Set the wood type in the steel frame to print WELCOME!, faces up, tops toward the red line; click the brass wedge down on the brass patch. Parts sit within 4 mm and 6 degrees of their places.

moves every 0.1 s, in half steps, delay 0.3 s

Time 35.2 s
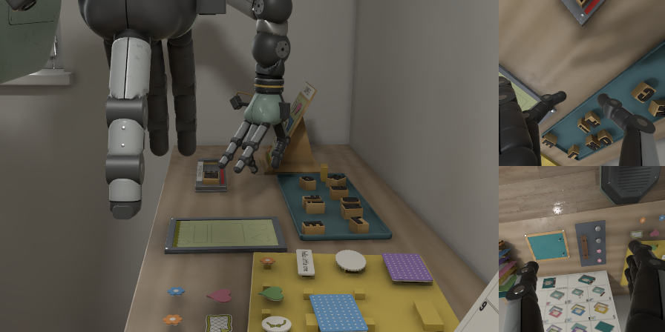C515 R480526350499600500499500600126t500425645i523574647m500574647r477574647e410430340 L512577540497600497566504575045t500532644i523400632m500469646r477399631e465477593

L567498428500450498500e551506420
L567498426500450498500
L569498426500448498500
L564498429500450498500e538504405
L558502435500454498500e532500404
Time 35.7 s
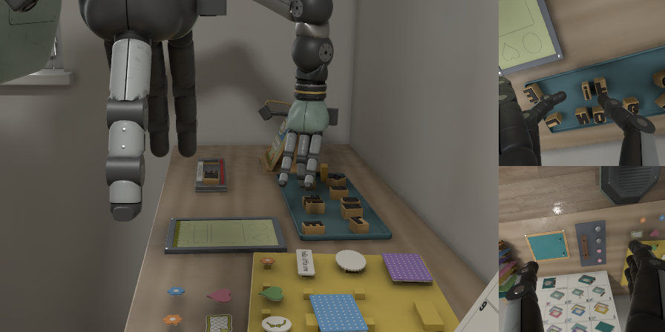C515 R481526350499600500499500600126t500425645i523574647m500574647r477574647e410430340 L531577520499600497523503597045t500532644i523400632m500469646r477399631e482477573

L551502444498462498500
L542508457500468498500
L531512471500476498500
L516516481500486498500
L507514493
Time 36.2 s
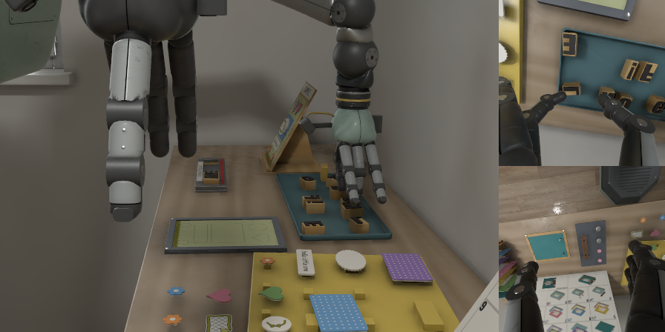C515 R481526350499600500499500600126t500425645i523574647m500574647r477574647e410430340 L547577502500600496481504598045t500532644i523400632m500469646r477399631e491479548

L500510500
L498506502498500500500
hold
hold
hold
